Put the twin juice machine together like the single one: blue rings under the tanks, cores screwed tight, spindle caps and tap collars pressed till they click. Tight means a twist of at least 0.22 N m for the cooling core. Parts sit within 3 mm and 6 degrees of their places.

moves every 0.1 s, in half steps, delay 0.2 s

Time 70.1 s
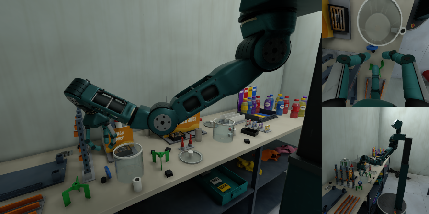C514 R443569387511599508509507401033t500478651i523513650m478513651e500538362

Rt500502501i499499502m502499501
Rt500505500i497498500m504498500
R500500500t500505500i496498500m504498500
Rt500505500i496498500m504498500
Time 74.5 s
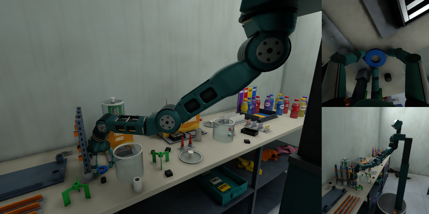C514 R427609402497600497584501446059t500464653i535520652m468518653e507544378

Rt500506500i495497500m505497500
Rt500506500m505497500
Rt500501500i496497500m501500500
R502506499t500504498i496498499m504498498
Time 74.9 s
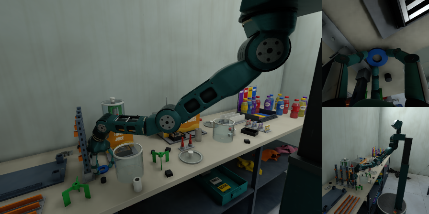C514 R427609402497600497584501446049t500471653i533519653m473516653e507544378

Rt500507497i492496498m508496497
hold
Rt500506498
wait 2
R504472505503500498500m506497498
R506436511506502495500
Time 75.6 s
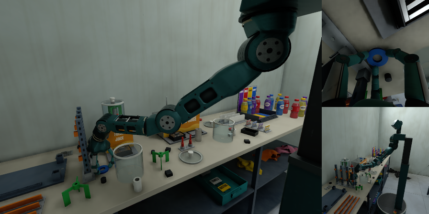C514 R427609402497600497584501447046t500473652i532519652m474515652e507544378

R512410521509502495500t500504499i494497499m505497499
R520400528512504493500t500503499
R522402531511506491500t500501502i499500502m500500502
R513438520i499499502m500500502
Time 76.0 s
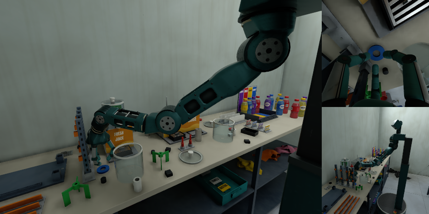C514 R428597404500600502584501446033t500478651i525515651m480512650e507545378

Rt500501502i498499501m501499502
Rt500504500i496498500m503498500
R500500500t500505500i495497500m504498500
Rt500505500m504497500
